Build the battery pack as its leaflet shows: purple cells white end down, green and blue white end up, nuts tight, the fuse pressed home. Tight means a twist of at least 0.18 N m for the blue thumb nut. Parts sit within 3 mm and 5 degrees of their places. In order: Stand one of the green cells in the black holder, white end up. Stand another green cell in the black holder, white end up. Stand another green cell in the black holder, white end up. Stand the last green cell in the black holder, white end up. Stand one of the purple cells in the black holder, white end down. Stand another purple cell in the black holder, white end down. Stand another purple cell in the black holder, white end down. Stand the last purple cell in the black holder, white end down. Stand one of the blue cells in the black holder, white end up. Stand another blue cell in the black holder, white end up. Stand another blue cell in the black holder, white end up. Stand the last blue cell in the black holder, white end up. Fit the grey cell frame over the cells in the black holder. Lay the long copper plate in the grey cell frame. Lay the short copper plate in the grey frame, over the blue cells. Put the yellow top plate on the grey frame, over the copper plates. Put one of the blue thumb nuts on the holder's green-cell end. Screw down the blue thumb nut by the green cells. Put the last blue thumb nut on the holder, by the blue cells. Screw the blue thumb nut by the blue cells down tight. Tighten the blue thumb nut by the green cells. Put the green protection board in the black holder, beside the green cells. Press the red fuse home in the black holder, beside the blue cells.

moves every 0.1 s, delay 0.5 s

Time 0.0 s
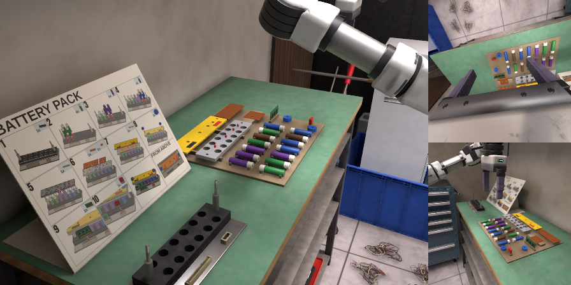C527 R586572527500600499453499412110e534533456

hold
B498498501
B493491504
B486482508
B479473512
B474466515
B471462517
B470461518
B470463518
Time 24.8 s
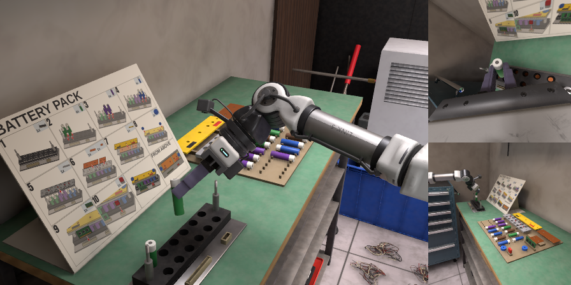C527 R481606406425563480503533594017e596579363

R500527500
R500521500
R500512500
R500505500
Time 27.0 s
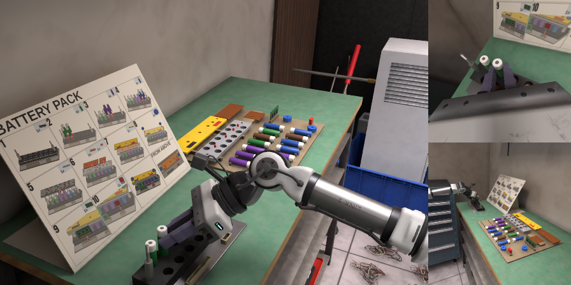C527 R475626400418557493491500600017e604603365

hold
hold
R500500500500500500500
hold
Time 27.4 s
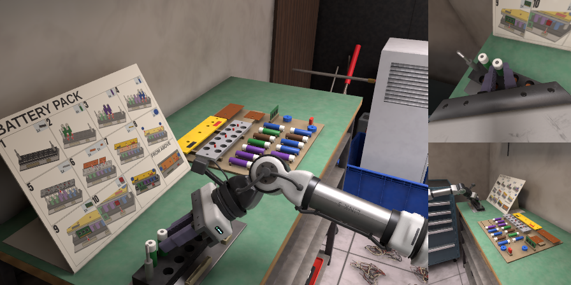C527 R475628400418557493491500600017e605604365

hold
hold
R500501500500500500510
R500501500500500500507
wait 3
R500499500
hold
hold
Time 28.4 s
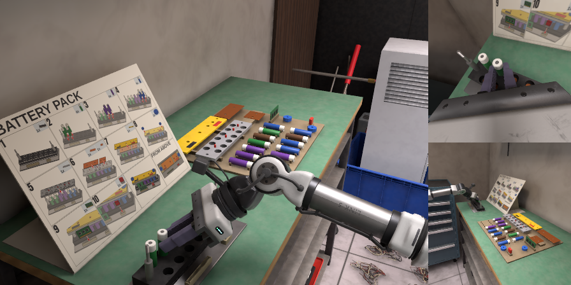C527 R475628400418556493491500600021e605605365

hold
hold
R501498500500500499500
R503489500
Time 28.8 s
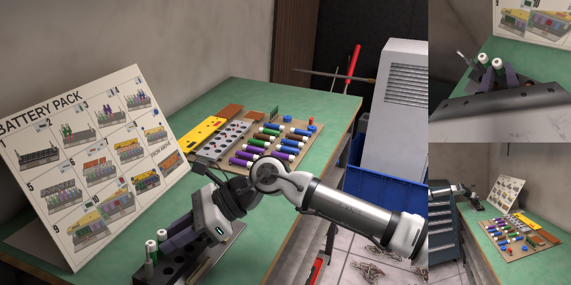C527 R475628400418556493491500600024e605605365

R505478500
R507467500
R508460501
R509460505
R511465508499502499500e500477492
R513475514498505497500
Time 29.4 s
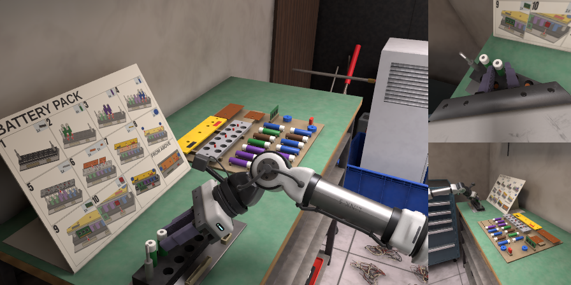C527 R476625400418557493491500600024e605603365

R516485521496508496500
R518494531493512495500
R521499537489515494507
R524502541486519494500
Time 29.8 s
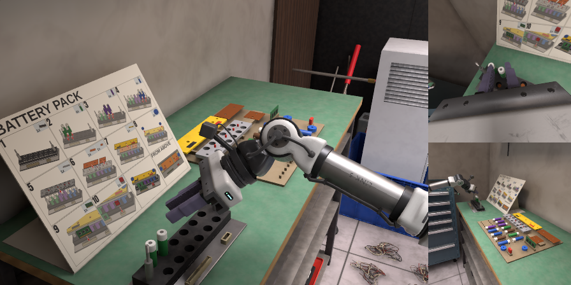C527 R480610401418557493491500600024e605597362

R525504543484521495500
R525505544482524496500
R526506546480526496500
R526506546477528497500e488469503
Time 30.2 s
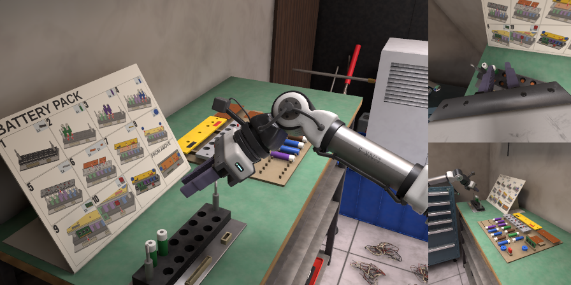C527 R487604411421562499505508600024e605589360

R526507546476529498500e485467506
R525508547475531499500
R525509547473533500500
R525510548472535501500
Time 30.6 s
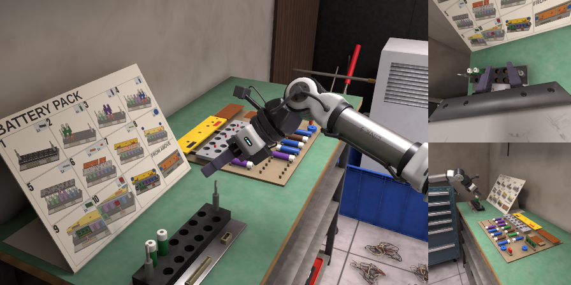C527 R498606429426567507536530588031e603582359

R524510548472537502500
R523509549471539503500
R522509549470540504500
R522509550470541505500
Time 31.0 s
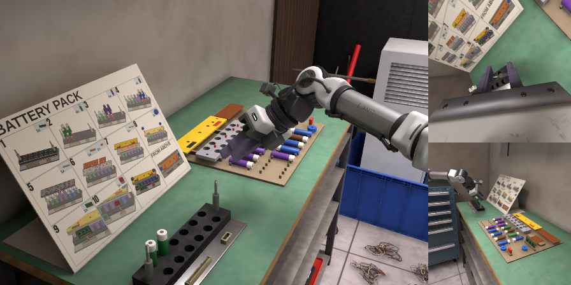C527 R509609447431572513567555551031e597569362

R521509550470542506500
R519508550470543507500e473477541
R518508550470544507500e474486541
R516507549470545508500e475498538
